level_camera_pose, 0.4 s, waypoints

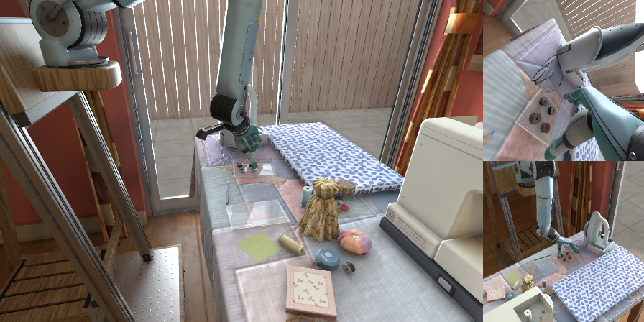R 39 382 806, 45 89 3, -8 0 100, 96, tips 15 -12 123, 21 106 124, 4 106 125, -13 107 122, -28 104 102. Camera 431, 0 44 90, 100 -1 0
R510596451545589503492500600096t500500500i500500500m500500500r500500500l500500500

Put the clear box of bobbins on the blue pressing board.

R511602452545589503492500600096
